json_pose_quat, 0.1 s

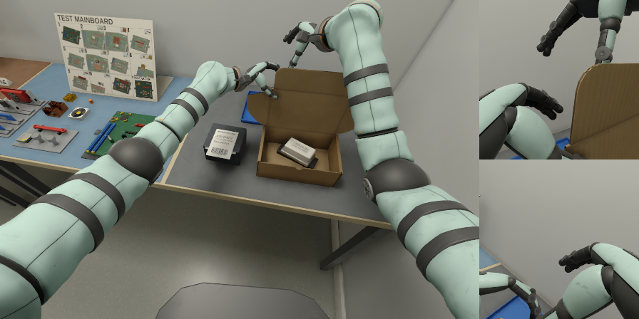R 701 -81 311, 25 41 -88, 95 7 31, 81, tips 13 -9 104, 18 89 104, 3 90 105. L 689 -65 224, -2 -82 -58, -90 26 -34, 62, tips 13 -1 104, 18 -75 105, 4 -75 105. Base. Camera 125 5 606, 60 5 -80, 7 -100 -1
{"right": {"position": [0.701, -0.081, 0.311], "rotation": [0.039, -0.635, -0.732, -0.245], "gripper": 0.081, "thumb": [0.013, -0.009, 0.104], "index": [0.018, 0.089, 0.104], "middle": [0.003, 0.090, 0.105]}, "left": {"position": [0.689, -0.065, 0.224], "rotation": [0.251, 0.472, -0.753, 0.384], "gripper": 0.062, "thumb": [0.013, -0.001, 0.104], "index": [0.018, -0.075, 0.105], "middle": [0.004, -0.075, 0.105]}, "base": [0.000, 0.000, 0.000]}

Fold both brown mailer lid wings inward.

{"right": {"position": [0.672, -0.075, 0.299], "rotation": [0.019, -0.612, -0.742, -0.274], "thumb": [0.013, -0.010, 0.103]}, "left": {"position": [0.688, -0.063, 0.223], "rotation": [0.250, 0.473, -0.753, 0.384], "gripper": 0.049, "thumb": [0.012, -0.003, 0.104], "index": [0.017, -0.075, 0.105]}}
